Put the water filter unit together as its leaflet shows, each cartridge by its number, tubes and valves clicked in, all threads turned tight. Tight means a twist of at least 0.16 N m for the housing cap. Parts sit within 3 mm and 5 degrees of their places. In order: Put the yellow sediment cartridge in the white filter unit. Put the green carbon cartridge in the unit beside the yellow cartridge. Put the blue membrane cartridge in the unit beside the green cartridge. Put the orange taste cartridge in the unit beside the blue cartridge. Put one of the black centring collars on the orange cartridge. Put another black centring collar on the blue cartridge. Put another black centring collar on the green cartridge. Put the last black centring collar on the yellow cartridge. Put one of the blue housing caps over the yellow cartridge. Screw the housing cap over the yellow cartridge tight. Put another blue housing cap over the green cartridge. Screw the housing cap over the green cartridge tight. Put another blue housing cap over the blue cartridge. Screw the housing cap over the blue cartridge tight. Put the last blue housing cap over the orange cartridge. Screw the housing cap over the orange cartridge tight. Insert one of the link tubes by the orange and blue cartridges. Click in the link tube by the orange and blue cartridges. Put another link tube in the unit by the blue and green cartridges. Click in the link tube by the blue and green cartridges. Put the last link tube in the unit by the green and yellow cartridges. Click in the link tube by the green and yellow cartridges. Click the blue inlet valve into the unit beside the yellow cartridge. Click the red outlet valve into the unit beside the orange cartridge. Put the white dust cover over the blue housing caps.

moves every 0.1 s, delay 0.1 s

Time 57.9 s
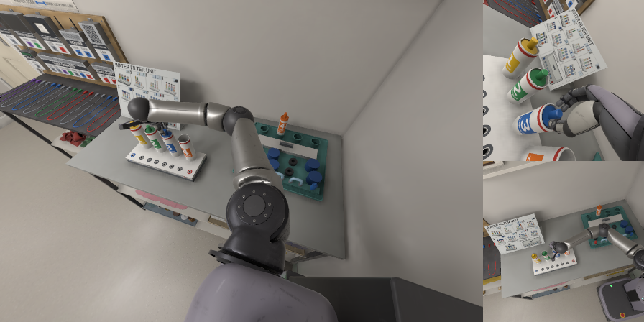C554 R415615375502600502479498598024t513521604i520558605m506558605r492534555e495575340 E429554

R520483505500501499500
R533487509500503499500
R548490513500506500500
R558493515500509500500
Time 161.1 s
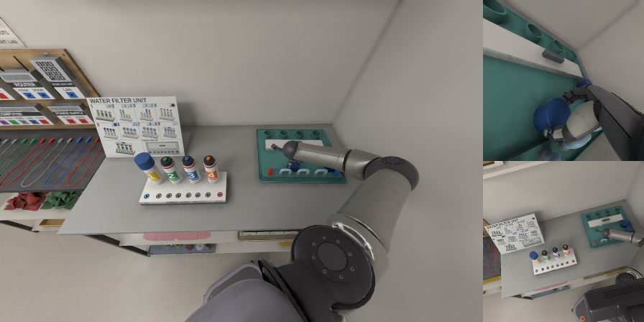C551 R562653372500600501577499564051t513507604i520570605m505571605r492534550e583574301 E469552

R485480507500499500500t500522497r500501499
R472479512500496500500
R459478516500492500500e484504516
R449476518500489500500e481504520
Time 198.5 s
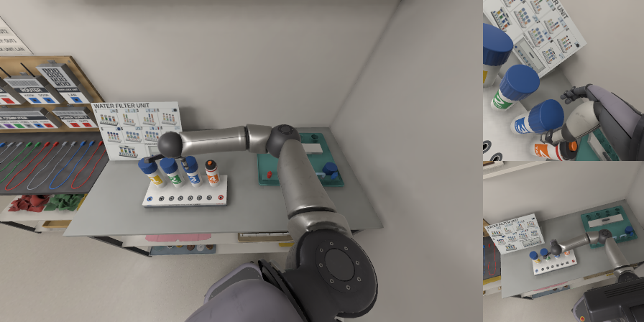C551 R445617349500600500487500599067t513500605i520579606m505580605r492534555e525571326 E469552

R544495504500505500500e540501498
R555498506500507500500e549500495
R562503506500508500500e554500492
R565507506500509499500e556502488
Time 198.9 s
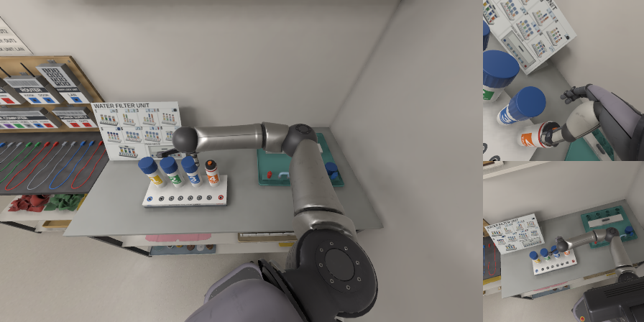C551 R458615350500600500492500600068t513499604i520579606m505580605r492534555e537572326 E469552

R565510506500510499500
R565510507500512500500
R564511507500512500500
R564512506500513500500
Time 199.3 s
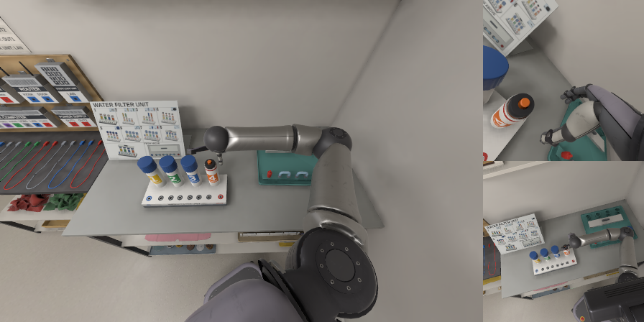C551 R481616353500600501504499600068t513499604i520579606m505580605r492534555e556570321 E469552

R564514506500513499500
R564515507500514499500
R564515507500514499500
R564515507500514500500
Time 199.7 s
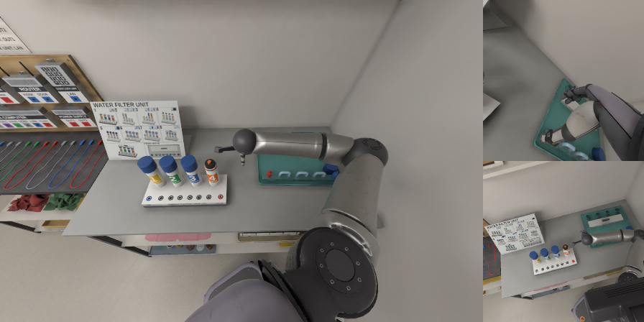C551 R503621356500600501519499598068t513499604i520579606m505580605r492534555e572571312 E469552

R564515507500514500500e532497467
R564516507500514500500e528495468
R564516507500514500500e524495469
R564517507500515500500
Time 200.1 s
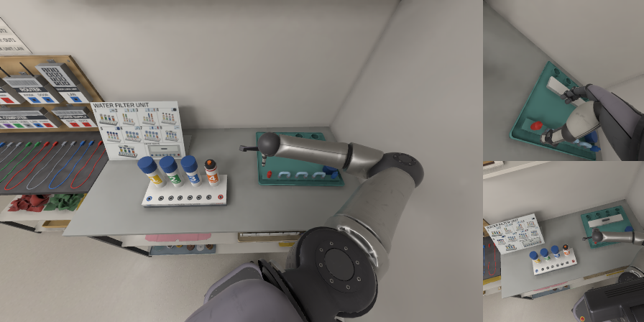C551 R526627359500600501535500594068t513499604i520579606m505580605r492534555e583571300 E469552

R564517507500514500500
R564516507500514499500
R563516507500514499500
R563516507500514499500
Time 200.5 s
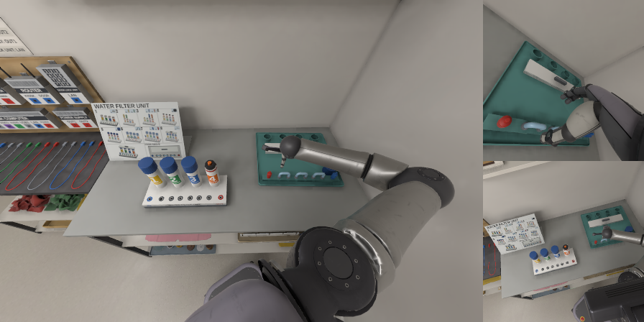C551 R548634362500600500551500586068t513499604i520579606m505580605r492534555e590571291 E469552

R563516507500513500500
R564517507500513500500
R564517507500512500500
R563517507500511500500
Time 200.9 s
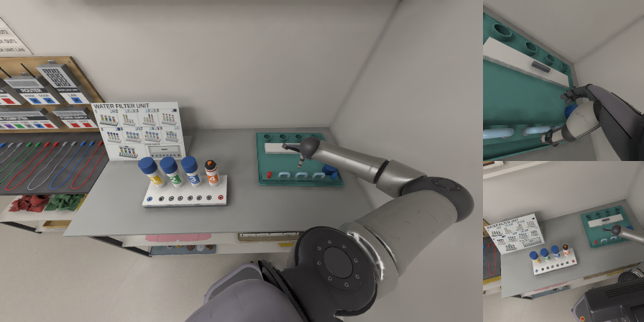C551 R570640365500600500564500577068t513499604i520579606m505580605r492534555e593571285 E469552

R563516508501510500500
R563517507501510499500
R559517507501509499500
R553517506500507499500
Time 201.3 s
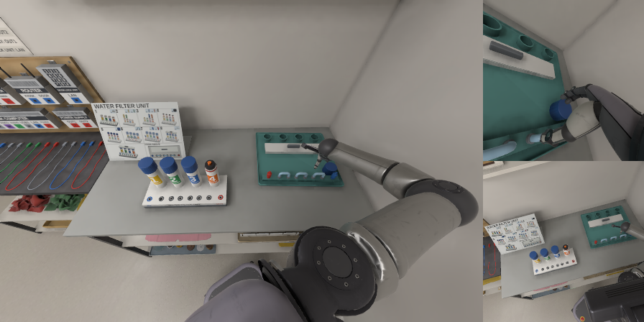C551 R592646368499600500573500568068t513499604i520579606m505580605r492534555e593571284 E469552

R541516505
R528515503500502500500
R515510502
hold
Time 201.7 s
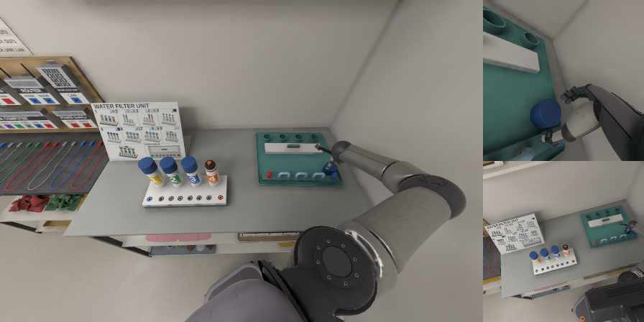C551 R608652370500600500577500563068t513499604i520579606m505580605r492534555e591572288 E469552

hold
hold
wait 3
R498500500
hold
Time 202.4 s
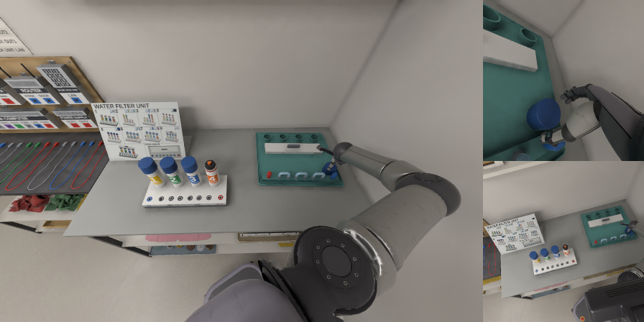C551 R610654370500600500578500563068t513499604i520579606m505580605r492534555e591572289 E469552

hold
hold
R499503503500500499500
R499507505
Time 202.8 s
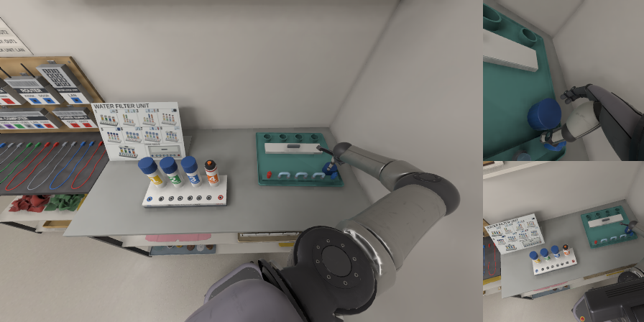C551 R610654370500600500578500563068t513499604i520579606m505580605r492534555e591572289 E469552

R500511505
R500512503
R500512501
R499512500
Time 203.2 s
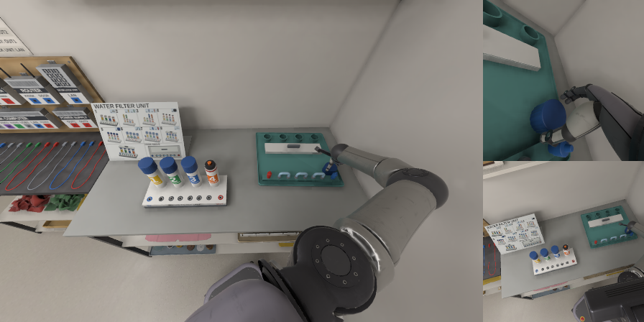C551 R610658372500600500578500563068t513499604i520579606m505580605r492534555e589573292 E469552

hold
hold
R499500500
Rt500504500i500497500m500496500
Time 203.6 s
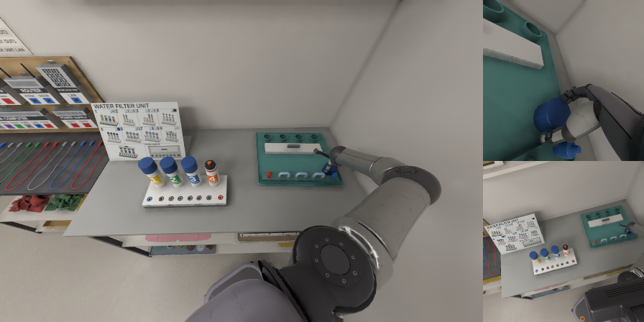C551 R610661372500600500577500563068t513499604i520579606m505580605r492534555e588574294 E469552

Rt500505500i500496500m500495500
Rt500505500i500496500m500495500
Rt500505500i500496500m500495500
Rt500505500i500496500m500495500
Rt500505500i500496500m500495500
Rt500501500i500496500m501500500
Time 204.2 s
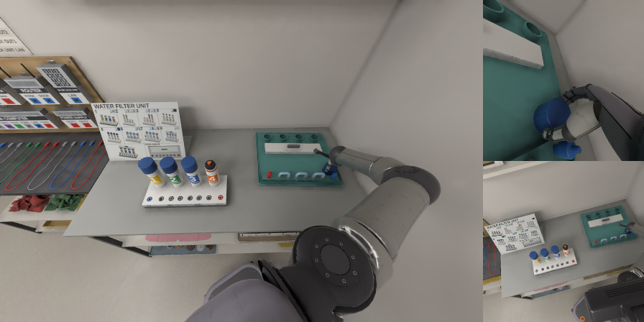C551 R610661372500600500577500563055t513506604i520573606m505573605r492534555e588574294 E469552

Rt500499500i500496500m500501500
Rt500505500i500499500m500498500
Rt500515499i499495500m500493499r500500498
Rt501523497i499492499m500489498
Rt501523497i499490499m500489498r500500497
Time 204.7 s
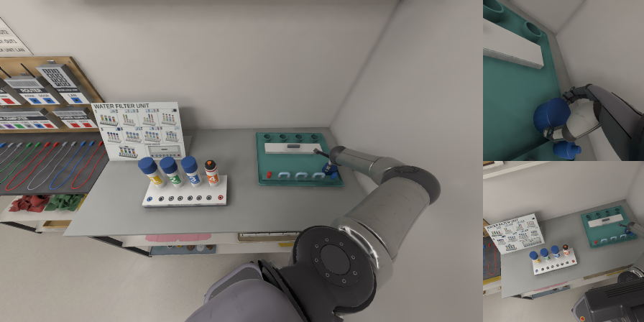C551 R610661372500600500577500563052t513507604i520571606m505572605r492534554e588574294 E469552

Rt502523497i499488499m500487498
Rr500500498
Rr500500498
Rr500500498
hold
Rr500500498
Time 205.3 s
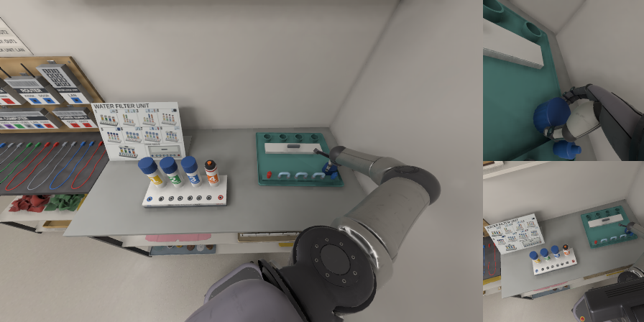C551 R610661372500600500577500563051t513508604i520571605m505571605r492534550e588574294 E469552

hold
R498493499
R497483499r500501498
R492473498500499500500
R483467497500496500500
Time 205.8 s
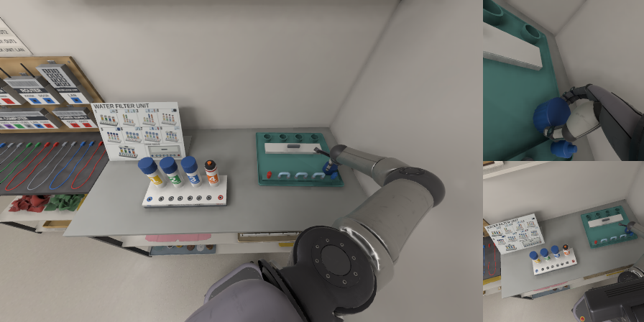C551 R609658372500600500578500563051t513508604i520570605m505571605r492534548e588573293 E469552

R470466495500491500500
R456467493500486500500r500501499
R445469492500482500500
R438472491500479500500
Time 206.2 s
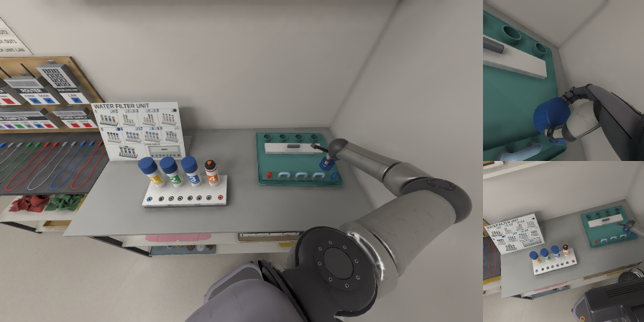C551 R599647370500600500570500572050t513508604i520570605m505571605r492535547e593572285 E469552

R437475491500477500500
R438478491500476500500
R440479491500476500500
R443480492500476500500
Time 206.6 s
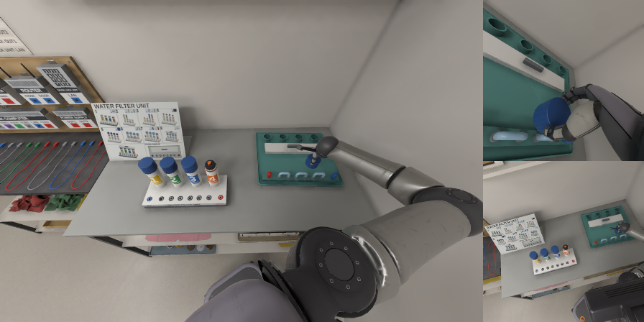C551 R578638367501600500548499588050t513508604i520570605m505571605r492536547e595571280 E469552

R445482492500476500500
R446483492499476500500
R447483492499476500500
R448483492500476500500
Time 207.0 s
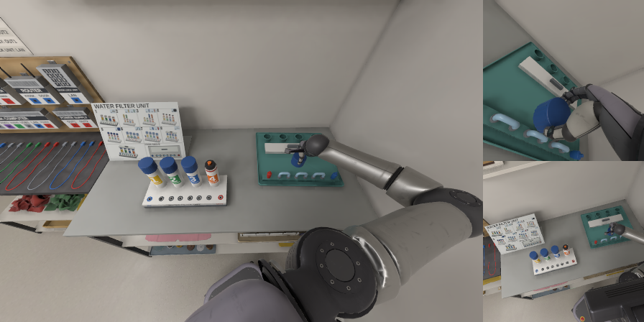C551 R559632364501600500521499598050t513508604i520570605m505571605r492536547e595571279 E469552

R448483492500476501500
R449483492500476501500
R449484492499476500500
R449484493500476500500
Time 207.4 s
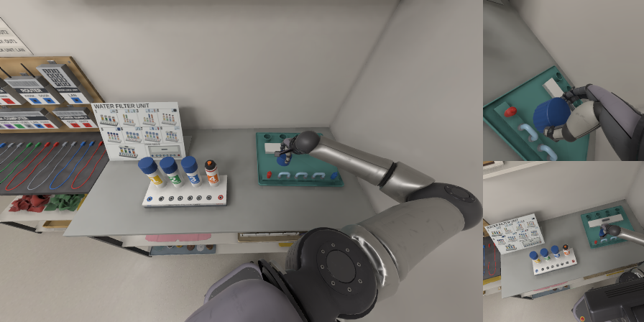C551 R541626361500600501492500600050t513508604i520570605m505571605r492536547e594571282 E469552

R448483493500476500500
R449483492500476500500
R448484492500476500500
R447484492500476500500
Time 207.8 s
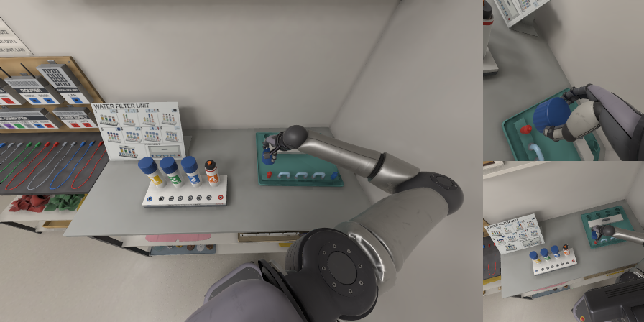C551 R524621359501600500464500593050t513508604i520570605m505571605r492536547e591571289 E469552

R445484492500476500500
R443484491500476500500
R441484491500476501500
R438484490499476501500
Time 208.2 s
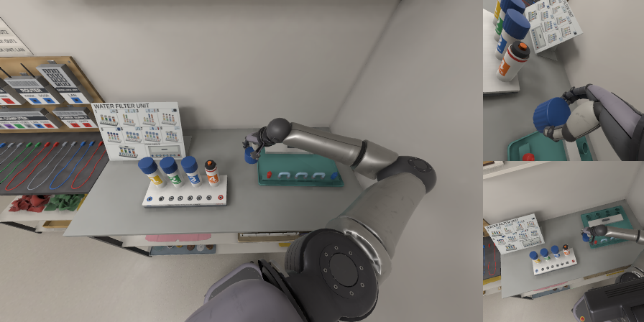C551 R505616356501600501439500579050t513508604i520570605m505571605r492536547e585570298 E469552

R436484490499477500500e465497536
R433486490500477500500e460498536
R434490490500480500500e457499534
R438494490500483501500
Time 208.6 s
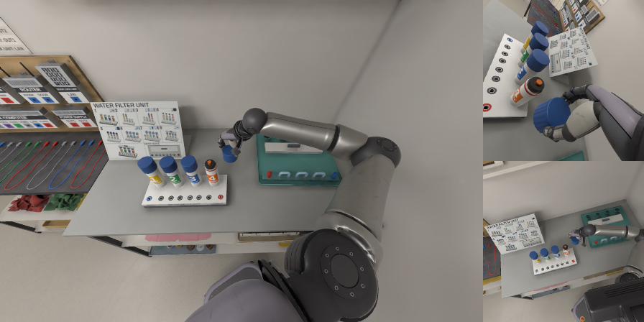C551 R483610353501600500420500559050t513508604i520570605m505571605r492536547e573567311 E469552

R449500491500488501500
R463506493
R478508495501497500500
hold
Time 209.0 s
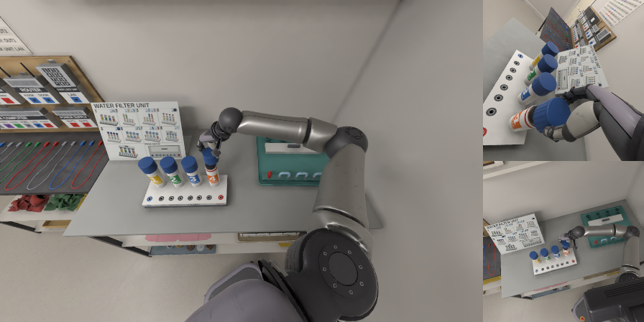C551 R467611350500600500412500548050t513508604i520570605m505571605r492536547e560567319 E469552

R496502498
hold
hold
hold
hold
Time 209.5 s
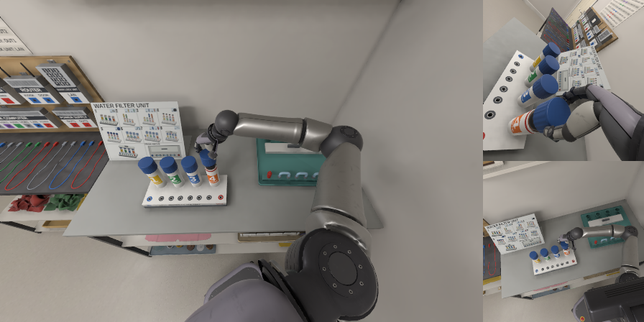C551 R465612350500600501412500548050t513508604i520570605m505571605r492536547e558568320 E469552

R500499499
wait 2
R501504498499500501500
R502509497499500502500
R502513497
R501514498
R500514499
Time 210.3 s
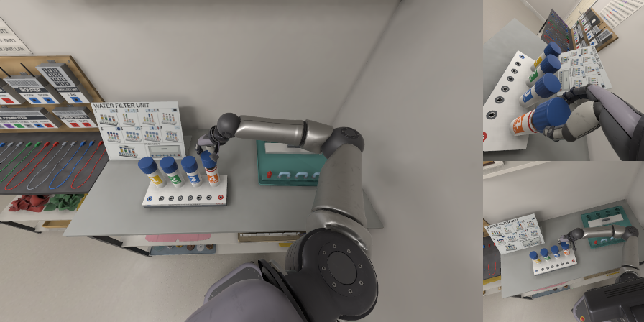C551 R466614349499600500412499547050t513508604i520570605m505571605r492536547e559569320 E469552

R499514499500501500500
R499509499500508500500
R499505499500515500500
R500501499500521500500e497503502
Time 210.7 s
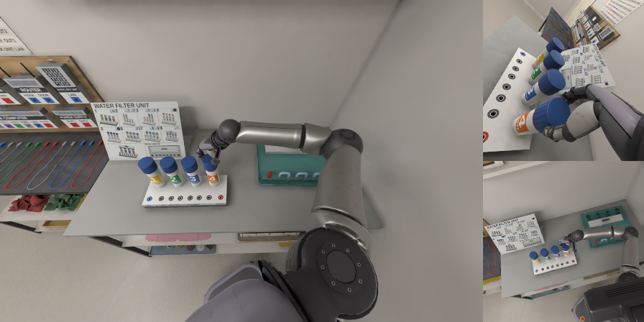C551 R466619349499600500413499550050t513508604i520570605m505571605r492536547e559570320 E469552

R500499499500524500500
R500499499500524500500
R500499499500522500500t500517498i499491499m500491498
R500499499500515500500t500506500i500497500m500497500
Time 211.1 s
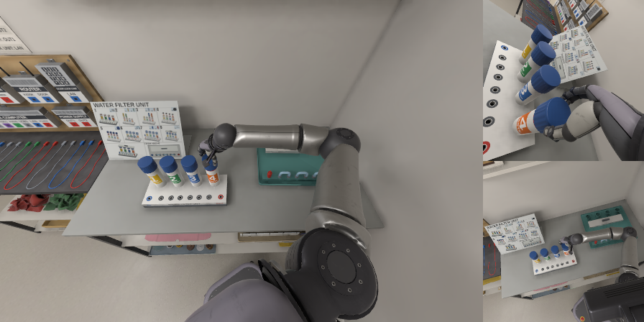C551 R466619349499600500429499570050t513508605i521571605m505571605r492536547e557569320 E469552

Rt500499500i500501500m500501500
Rt500498500i500502500m500502500
Rt500497500i500503500m500503500
Rt500496500i500504500m500504500
